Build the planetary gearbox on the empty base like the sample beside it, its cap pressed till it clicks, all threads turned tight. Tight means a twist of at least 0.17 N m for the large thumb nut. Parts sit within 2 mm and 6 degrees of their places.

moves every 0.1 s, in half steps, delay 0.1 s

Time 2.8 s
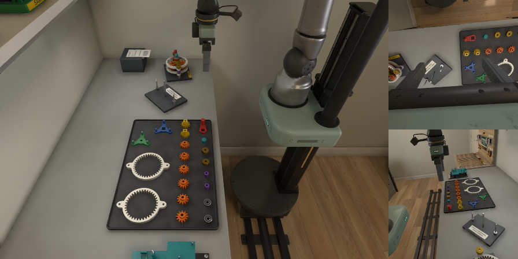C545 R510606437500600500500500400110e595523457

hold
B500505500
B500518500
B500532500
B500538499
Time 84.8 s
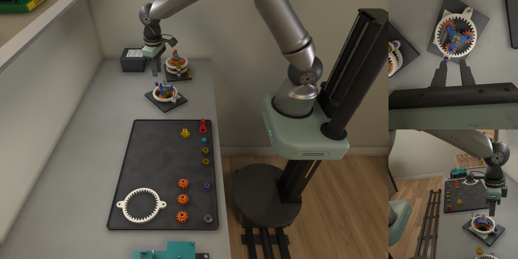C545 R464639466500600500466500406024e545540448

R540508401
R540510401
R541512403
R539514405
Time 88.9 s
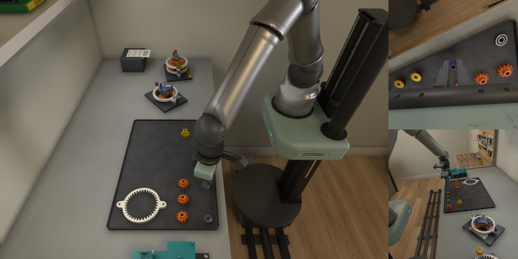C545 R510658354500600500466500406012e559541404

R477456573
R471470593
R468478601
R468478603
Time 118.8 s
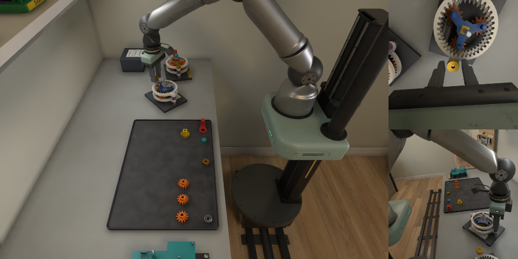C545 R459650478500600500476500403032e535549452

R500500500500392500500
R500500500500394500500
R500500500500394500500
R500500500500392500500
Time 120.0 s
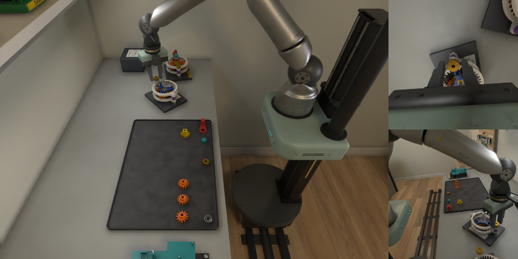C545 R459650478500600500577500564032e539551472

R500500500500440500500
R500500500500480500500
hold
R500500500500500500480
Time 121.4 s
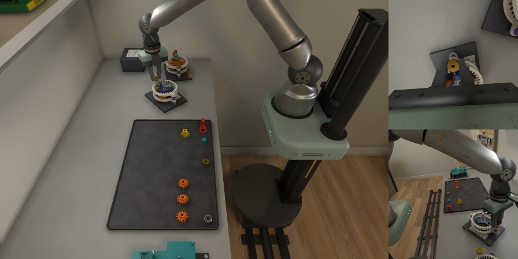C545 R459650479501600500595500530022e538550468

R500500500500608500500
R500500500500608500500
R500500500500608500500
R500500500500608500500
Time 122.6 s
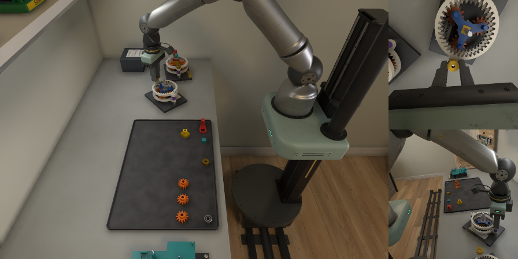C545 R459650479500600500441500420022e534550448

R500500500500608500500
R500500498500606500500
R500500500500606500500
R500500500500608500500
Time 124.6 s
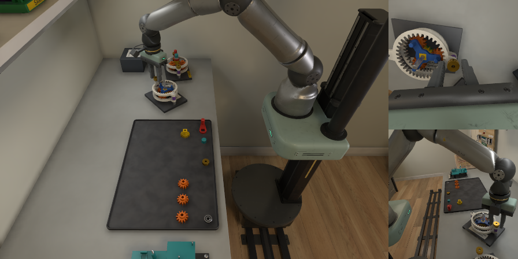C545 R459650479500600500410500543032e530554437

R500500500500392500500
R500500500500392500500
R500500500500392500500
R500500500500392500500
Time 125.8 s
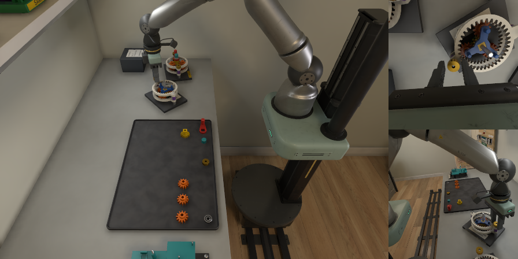C545 R459651478500600500547500412032e536549457

R500498500500392500500
R500500500500392500500
R500500500500394500500
R500500500500394500500
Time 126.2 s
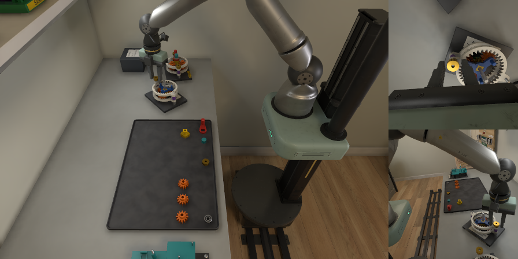C545 R459650478500600500597500475032e537549463

R500500500500392500500
R500500500500392500500
R500500500500392502500
R500500500500392502500
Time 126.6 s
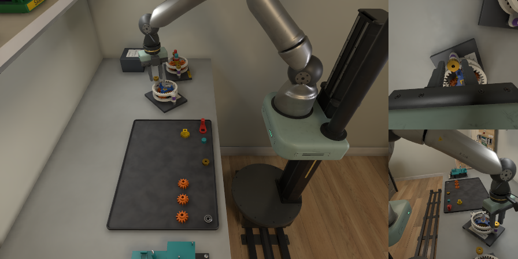C545 R459650478500600500583500556032e539550470

R500500500500400500500
R500500500500438500500
R500500500500480500500
hold
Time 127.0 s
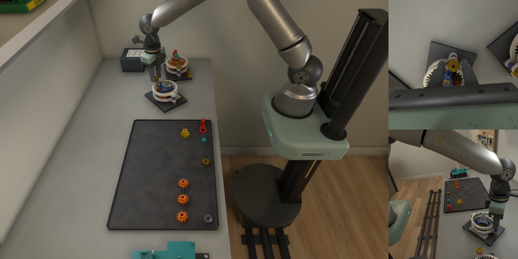C545 R459650479500600500548500588032e540551474

R500502500500500500480
hold
hold
hold
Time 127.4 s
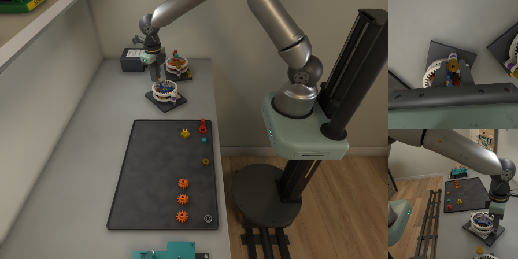C545 R459650479500600500547500588022e540551474

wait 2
R500500500500548500500
R500500500500594500500
R500500500500606500500
R500500500500608500500
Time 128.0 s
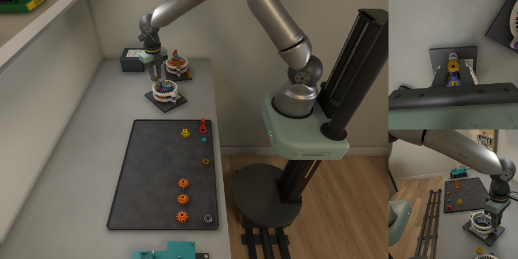C545 R459650479500600500587500549022e539550470

R500500500500608500500
R500500500500608500500
R500500500500608500500
R500500500500608500500
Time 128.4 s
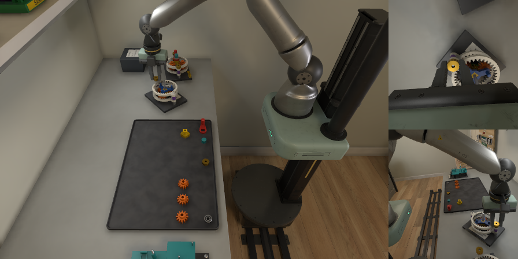C545 R459650478500600500595500468021e538549463

R500500500500608500500
R502500500500608500500
R502500500500608500500e491500464
R502500500500608500500
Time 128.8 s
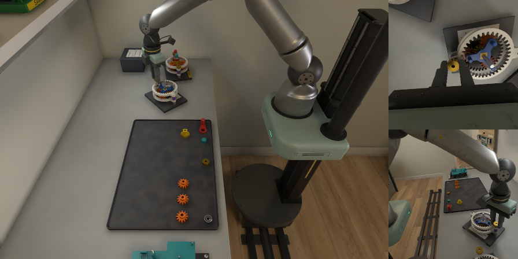C545 R459651479500600500540500408021e536549456

R502500500500608500500
R502500500500608500500
R502500500500608498500
R502500500498606500500
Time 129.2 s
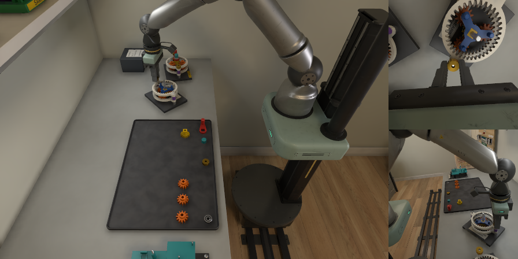C545 R459651479500600500458500409022e534550449

R502500500500606500500
R502500500500608500500
R502500498500608500500
R502500498500608500500
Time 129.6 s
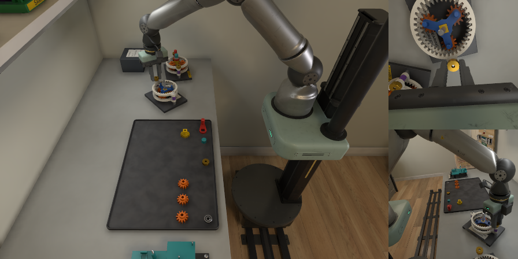C545 R459651479500600500405500469021e532551443

R500500498498608500500
R500500500498608500500
R500500500500608500500
R500500500500608500500
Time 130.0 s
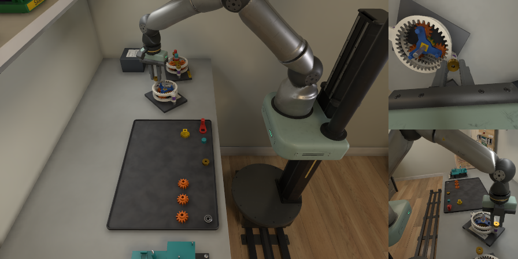C545 R459651479500600500414500550021e530554436

R500500500500608500500e487520464
R500500500500608500500
R500500500500608500500
R500500500500600500510
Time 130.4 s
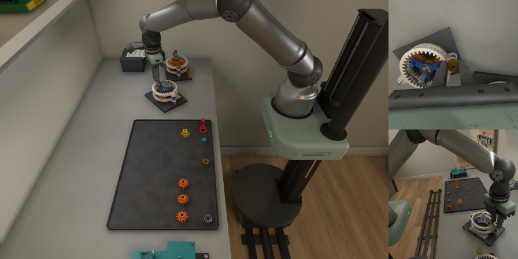C545 R459651479500600500480500598021e527558429

R500500500500560500500
R500500500500520498500
hold
R500500500500492500500
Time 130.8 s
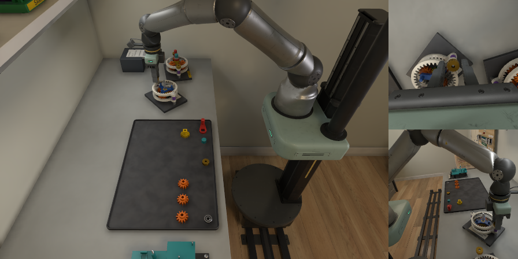C545 R459651479500600500507500600031e526560427

R500500500500452500500
R500500500500412500500
R500500500500396500500
R500500500500392500500
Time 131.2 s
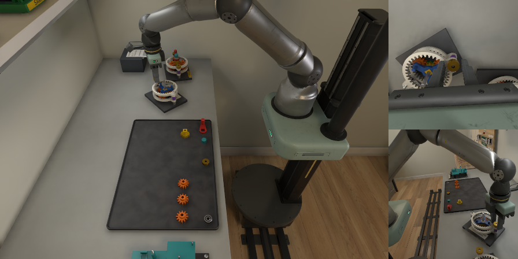C545 R459651478500600500453500588031e528557431

R500500500500392500500
R500500500500392500500
R500500500500392500500
R500500500500392500500
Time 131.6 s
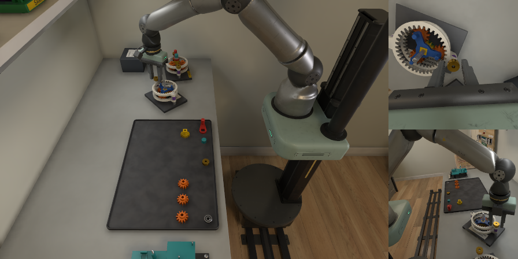C545 R459651479500600501403500524031e531553439

R500500500500392500500e507490526
R500500500500392500500
R500500500500392500500
R502500500500394498500
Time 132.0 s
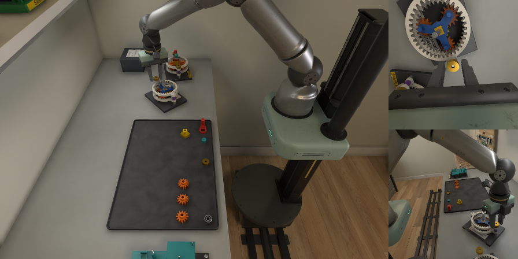C545 R459651479499600500417500444031e533551445

R500500500500394498500
R500500500500392500500
R500500500498392500500
R500500500500392500500
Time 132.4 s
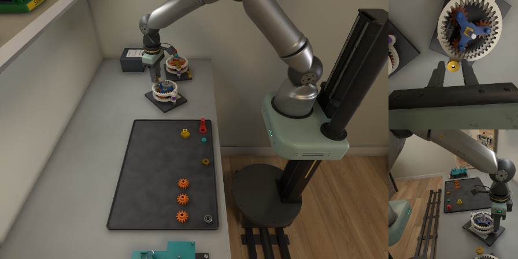C545 R459651478500600500486500401031e535550452

R500500500500392500500
R500500500500392500500
R500500500500392500500
R500500500500392500500
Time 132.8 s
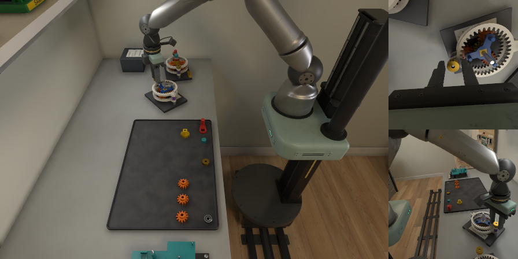C545 R459651479500600500564500424031e536549459

R500500500500394500500
R500500500500394500500
R500500500500392500500
R500500500500392500500e505502522
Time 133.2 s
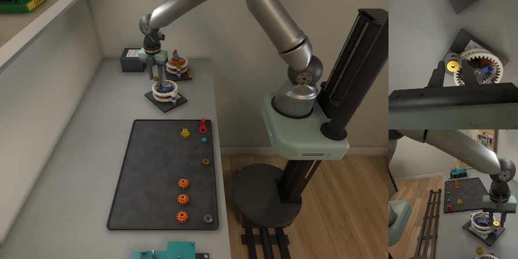C545 R459651479500600500600500496031e538550466

R500500500500392500500
R500500498500392500500
R500500500500392500500
R500500500500400500500
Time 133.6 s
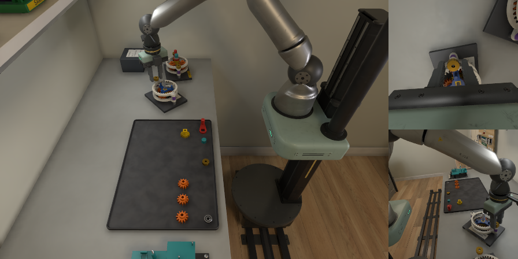C545 R459651478500600500570500572031e539551471

R500500500500440500500
R500500500500480500500
R500500500
R500500502500500500480
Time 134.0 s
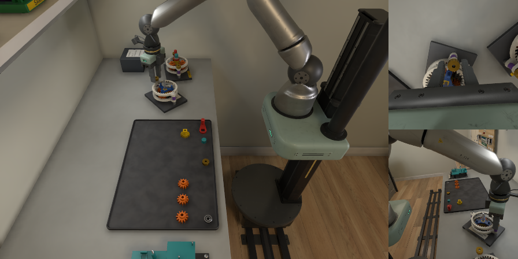C545 R459651478500600500547500588031e540551474

hold
hold
hold
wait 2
R500502500500548500500
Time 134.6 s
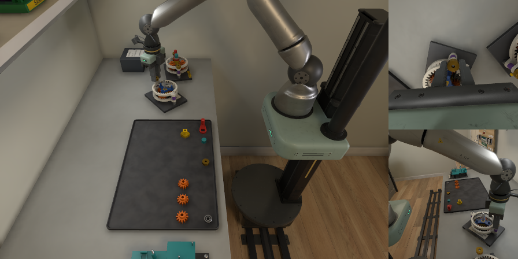C545 R459651479500600500548500588023e540551474

R500502500500594500500
R500502500500606500500
R500502500500608500500
R500502500500608500500
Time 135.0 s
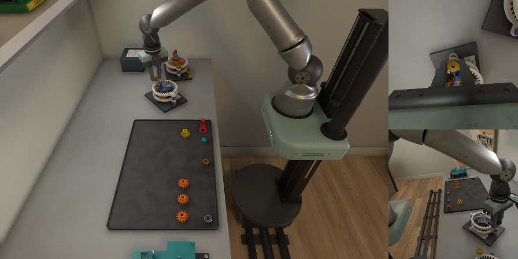C545 R459651479500600500595500530023e538550468

R500502500500608500500
R500502500500608500500
R500502500500608500500
R500502500500608500500
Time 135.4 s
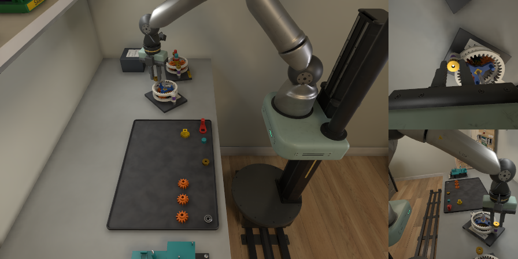C545 R459651479500600500586500449023e537549461

R500502500500608500500
R500502500500608500500
R500502500500608500500
R500502500500608498500
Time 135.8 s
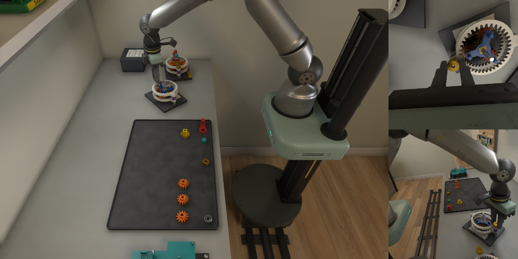C545 R459651479499600500520500402023e535549455

R500502500500608498500
R500502500500608500500
R500502500500606500500e491506464
R500502500500608500500
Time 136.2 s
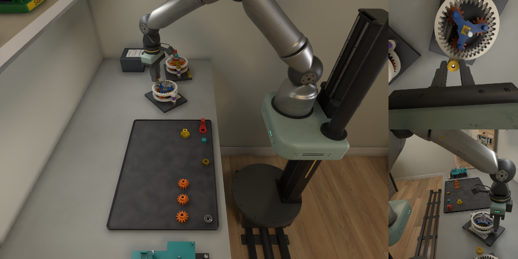C545 R459651479500600500441500419023e533550448

R500502500500608500500
R500502500500608500500
R500502500500608500500
R500502500500608500500
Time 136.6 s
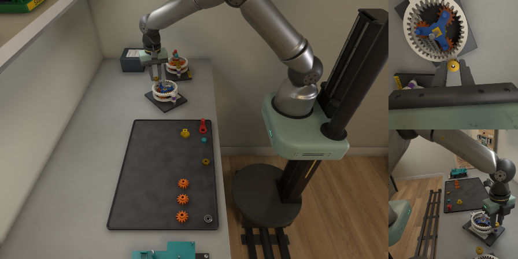C545 R459651479500600500400500490023e531552441

R500502500500608500500
R500502500500608500500
R500502500500608500500
R500502500500608500500
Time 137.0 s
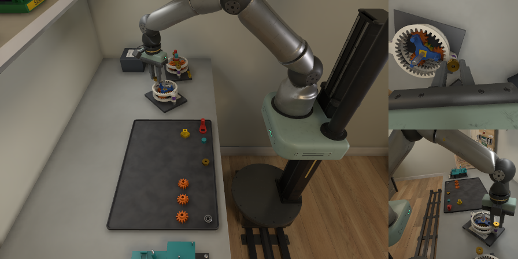C545 R459651479500600500426500567023e529555434

R500502500500608498500
R500502500500608498500
R500502500500600500510e487522468
R500500500500560500508
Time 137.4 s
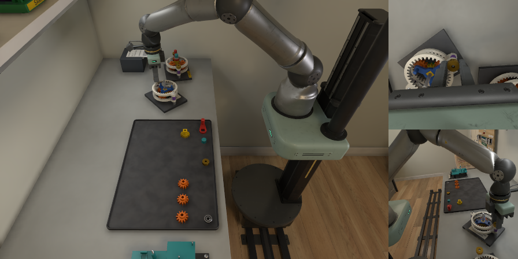C545 R459651479500600500498500600032e526559428

R500500500500520500500
hold
R500500500500492500500
R500500500500452500500
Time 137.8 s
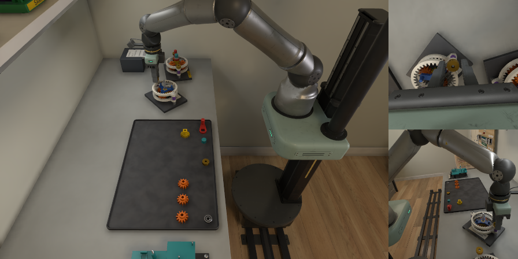C545 R459651478500600500505500600031e526560427

R502500500502412500500
R500500500500396500500
R500500500500392500500
R500500502500392500500
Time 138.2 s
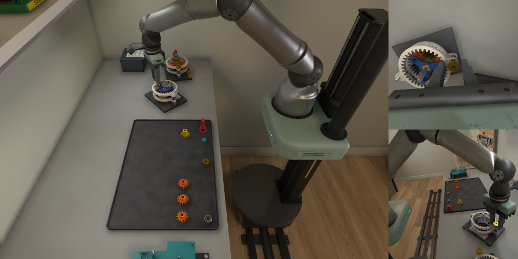C545 R459651479500600500435500576031e529556433

R502500500500392500500
R500500500500392500500
R500500500500392500500
R498500500500392500500
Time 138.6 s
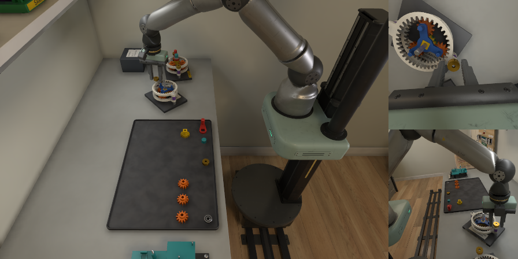C545 R459651479500600500400500503031e531552440

R500500500500392500500
R500500498500392500500
R500500498500394500500
R500500500500394500500
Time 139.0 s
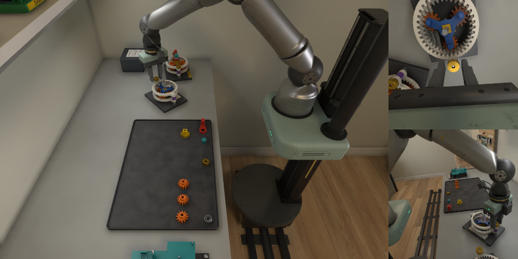C545 R459651478500600500431500428031e533550447

R500498502500392500500e507496524
R500500500500392500500
R500502498500392500500
R502500500500392500500
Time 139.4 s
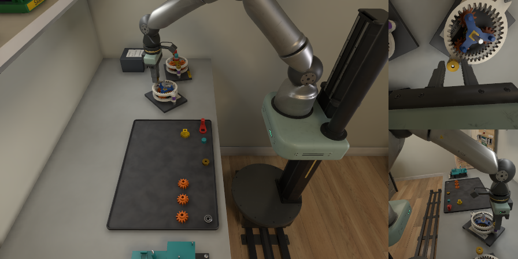C545 R459651478500600500507500400031e535549453

R500500500500392500500
R500500500500392500500
R500500500500392500500
R500500500500392500500
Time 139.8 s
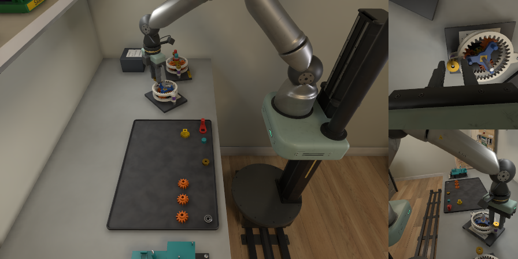C545 R459651478500600500579500438031e537549460

R500500500500392500500
R500500500500392500500
R500500500500400500500
R500500500500438500500
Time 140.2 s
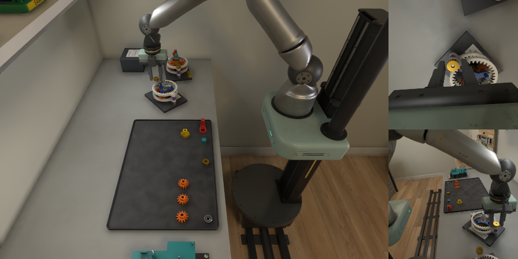C545 R459651478501600500599499515031e538550467

hold
hold
R500500500500502502481
hold
